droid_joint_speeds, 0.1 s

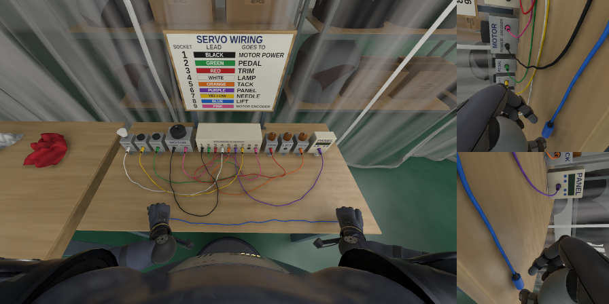R joints -21 76 -51 118 -32 -77 80, 257 -494 29, 2 -71 -71, 100 -2 5, 11, tips 15 28 124, 15 66 125, 7 43 74, -10 40 66, -21 39 60. L joints -4 51 -69 124 -41 -97 57, 277 304 29, 11 70 -71, -99 10 -5, 12, tips 15 -28 124, 16 -66 126, 6 -44 74, -10 -40 66, -21 -39 59. Torso joints 797. Base. Head 0 54. Camera 123 0 699, 58 0 -81, 0 -100 0

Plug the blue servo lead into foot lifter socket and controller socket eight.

[0.04, -0.19, -0.01, -0.18, -0.04, 0.04, -0.03, 0.88, 0.000, 0.000, 0.000, 0.000, 0.000, 0.000, 0.000, 0.000, 0.000, 0.000, 0.000, 0.000, 0.000, 0.000, 0.000, -0.01, -0.07, -0.01, -0.19, -0.03, 0.10, 0.09, 0.88, 0.000, 0.000, 0.000, 0.000, 0.000, 0.000, 0.000, 0.000, 0.000, 0.000, 0.000, 0.000, 0.000, 0.000, 0.000, 0.000, 0.000, 0.000, 0.00, 0.00, 0.00]
